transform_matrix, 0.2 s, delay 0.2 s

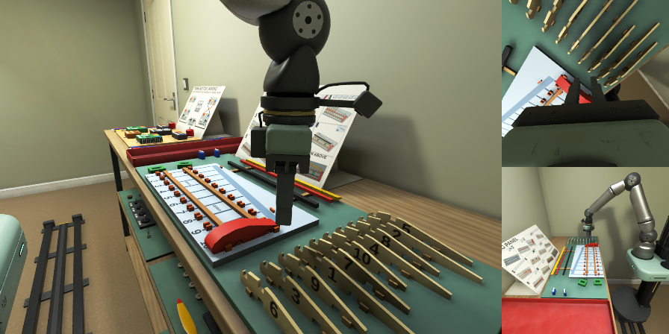R 476 -196 92, 0 0 -100, -67 -75 0, 20. Camera 265 -420 250, 54 78 -30, 82 -57 1
matrix: 0.745 -0.667 0.001 0.476 -0.667 -0.745 -0.003 -0.196 0.003 0.001 -1.000 0.092; gripper: 0.020

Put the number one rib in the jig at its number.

matrix: 0.311 -0.951 -0.001 0.491 -0.951 -0.311 0.000 -0.240 0.000 0.001 -1.000 0.089
